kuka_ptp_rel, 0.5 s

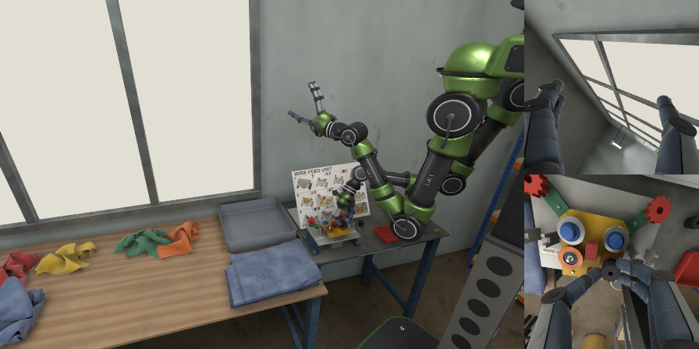R joints -41 12 83 29 -68 130, 432 146 136, -1 -2 -100, -7 -100 2, 18, tips 0 -21 145, 12 14 146, -12 14 146. L joints 13 0 144 1 -56 0, 561 327 688, 77 16 62, 60 13 -79, 126, tips 0 75 145, 12 -74 147, -12 -74 147. Torso joints 787. Base. Camera -218 1068 924, 72 -52 -45, -58 -81 -1

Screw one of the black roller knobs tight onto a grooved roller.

R: PTP_REL {A1 0.10, A2 0.29, A3 -0.39, A4 0.36, A5 -0.20, A6 -0.19}
R: GRIP(24.0)
R: SET_thumb({thumb_x 0.0, thumb_y -17.4, thumb_z 5.1})
R: SET_index({index_x 0.0, index_y 12.6, index_z 3.4})
R: SET_middle({middle_x 0.0, middle_y 13.1, middle_z 3.9})
L: PTP_REL {A1 0.05, A2 0.07, A3 -0.16, A4 0.07, A5 0.05, A6 -0.03}
